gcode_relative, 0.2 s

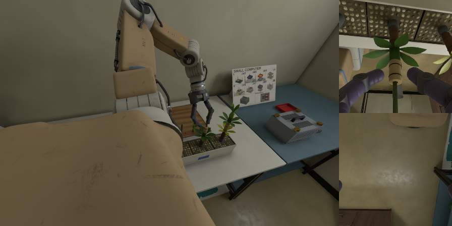R 366 -182 307, 0 0 -100, 0 100 0, 126, tips 0 -74 146, 0 74 147. L 276 428 225, 10 -49 -87, 98 21 0, 27, tips 0 22 146, 0 -22 146. Base. Head 77 40. Camera 39 85 614, 17 74 -65, 97 -23 0

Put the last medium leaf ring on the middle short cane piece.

T2 G91 G1 X-15.0 Y34.7 Z7.0 A0.0 B0.0 C1.3 S28.9
